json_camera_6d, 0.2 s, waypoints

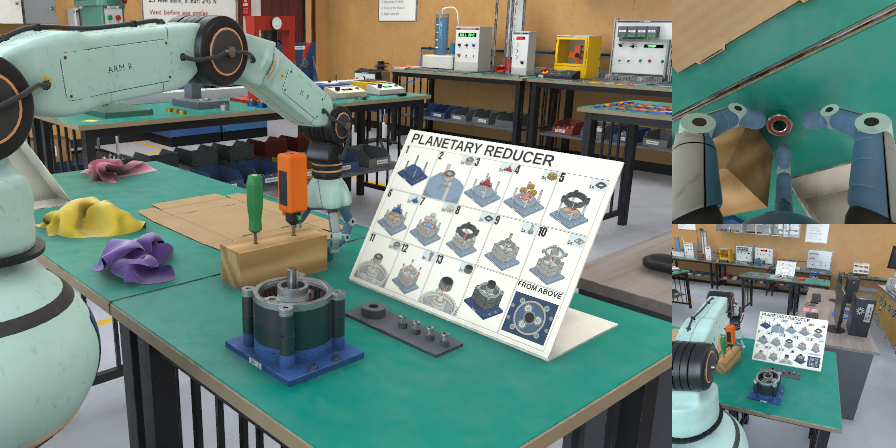R -18 52 1407, 0 96 27, 97 7 -23, 44, tips 0 -30 133, 26 15 133, -26 15 133. Base. Camera 452, 0 -96 -27
{"arm": {"position": [-0.018, 0.052, 1.407], "rotation": [0.244, -0.260, 0.934, 0.970, 0.067, -0.234], "gripper": 0.044, "thumb": [0.000, -0.030, 0.133], "index": [0.026, 0.015, 0.133], "middle": [-0.026, 0.015, 0.133]}, "base": [0.000, 0.000, 0.000]}

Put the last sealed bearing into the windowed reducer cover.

{"arm": {"position": [-0.019, 0.064, 1.409], "rotation": [0.244, -0.260, 0.934, 0.970, 0.067, -0.235], "gripper": 0.044, "thumb": [0.000, -0.030, 0.133], "index": [0.026, 0.015, 0.133], "middle": [-0.026, 0.015, 0.132]}, "base": [0.000, 0.000, 0.000]}
